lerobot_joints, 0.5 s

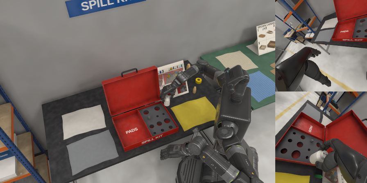R joints 68 48 -61 124 57 -81 45, 430 -129 202, 0 0 -100, 91 42 0, 36, tips 15 21 124, 23 71 125, 6 72 125, -10 43 56, -22 42 51. L joints 69 117 -41 135 102 -69 27, 268 397 337, 0 0 -100, -100 0 0, 96, tips 15 12 123, 21 -106 124, 4 -106 125, -13 -107 122, -28 -104 102. Torso joints 330. Base. Camera 199 1022 1484, 26 -65 -71, -94 -33 -5
{"right_j1.pos": 67.9, "right_j2.pos": 48.2, "right_j3.pos": -61.4, "right_j4.pos": 124.5, "right_j5.pos": 57.3, "right_j6.pos": -81.0, "right_j7.pos": 44.5, "right_grip.pos": 37, "right_thumb_x.pos": 14.9, "right_thumb_y.pos": 20.6, "right_thumb_z.pos": 124.0, "right_index_x.pos": 23.1, "right_index_y.pos": 71.2, "right_index_z.pos": 125.1, "right_middle_x.pos": 5.6, "right_middle_y.pos": 71.9, "right_middle_z.pos": 125.2, "right_ring_x.pos": -10.0, "right_ring_y.pos": 43.2, "right_ring_z.pos": 55.7, "right_little_x.pos": -22.0, "right_little_y.pos": 42.2, "right_little_z.pos": 50.7, "left_j1.pos": 69.3, "left_j2.pos": 117.1, "left_j3.pos": -41.0, "left_j4.pos": 135.1, "left_j5.pos": 102.4, "left_j6.pos": -69.4, "left_j7.pos": 26.6, "left_grip.pos": 100, "left_thumb_x.pos": 15.0, "left_thumb_y.pos": 12.0, "left_thumb_z.pos": 123.1, "left_index_x.pos": 21.1, "left_index_y.pos": -105.7, "left_index_z.pos": 124.2, "left_middle_x.pos": 4.0, "left_middle_y.pos": -106.2, "left_middle_z.pos": 125.3, "left_ring_x.pos": -12.6, "left_ring_y.pos": -106.9, "left_ring_z.pos": 121.5, "left_little_x.pos": -28.1, "left_little_y.pos": -104.4, "left_little_z.pos": 102.2, "t1.pos": 329.9, "forward.pos": 0.0, "left.pos": 0.0, "turn_left.pos": 0.0}

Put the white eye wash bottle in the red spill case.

{"right_j1.pos": 67.9, "right_j2.pos": 48.3, "right_j3.pos": -61.3, "right_j4.pos": 124.5, "right_j5.pos": 57.3, "right_j6.pos": -81.0, "right_j7.pos": 44.5, "right_grip.pos": 22, "right_thumb_x.pos": 16.0, "right_thumb_y.pos": 44.7, "right_thumb_z.pos": 117.0, "right_index_x.pos": 22.4, "right_index_y.pos": 59.6, "right_index_z.pos": 122.8, "right_middle_x.pos": 6.0, "right_middle_y.pos": 59.3, "right_middle_z.pos": 121.6, "right_ring_x.pos": -10.1, "right_ring_y.pos": 43.5, "right_ring_z.pos": 55.7, "right_little_x.pos": -21.4, "right_little_y.pos": 41.3, "right_little_z.pos": 51.1, "left_j1.pos": 69.2, "left_j2.pos": 117.1, "left_j3.pos": -41.0, "left_j4.pos": 135.1, "left_j5.pos": 102.3, "left_j6.pos": -69.5, "left_j7.pos": 26.6, "left_grip.pos": 100, "left_thumb_x.pos": 15.0, "left_thumb_y.pos": 12.0, "left_thumb_z.pos": 123.1, "left_index_x.pos": 21.1, "left_index_y.pos": -105.7, "left_index_z.pos": 124.2, "left_middle_x.pos": 4.0, "left_middle_y.pos": -106.2, "left_middle_z.pos": 125.3, "left_ring_x.pos": -12.6, "left_ring_y.pos": -106.9, "left_ring_z.pos": 121.5, "left_little_x.pos": -28.2, "left_little_y.pos": -104.4, "left_little_z.pos": 102.2, "t1.pos": 330.0, "forward.pos": 0.0, "left.pos": 0.0, "turn_left.pos": 7.9}
